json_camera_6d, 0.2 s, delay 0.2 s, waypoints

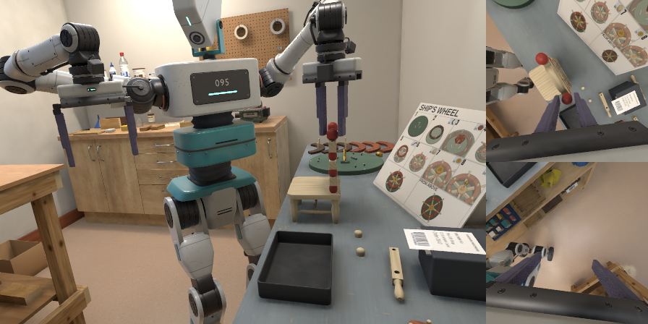R -327 -16 749, 9 96 25, -87 20 -45, 128. L 221 -78 784, 9 96 26, 78 9 -62, 36. Base. Camera 392, -9 -96 -25
{"right": {"position": [-0.327, -0.016, 0.749], "rotation": [0.484, 0.180, -0.856, -0.870, 0.200, -0.450], "gripper": 0.128}, "left": {"position": [0.221, -0.078, 0.784], "rotation": [0.615, -0.255, 0.746, 0.783, 0.091, -0.615], "gripper": 0.036}, "base": [0.000, 0.000, 0.000]}

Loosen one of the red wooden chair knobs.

{"right": {"position": [-0.327, -0.016, 0.749], "rotation": [0.484, 0.180, -0.856, -0.870, 0.200, -0.450], "gripper": 0.128}, "left": {"position": [0.220, -0.077, 0.784], "rotation": [0.765, -0.231, 0.602, 0.638, 0.142, -0.757], "gripper": 0.036}, "base": [0.000, 0.000, 0.000]}
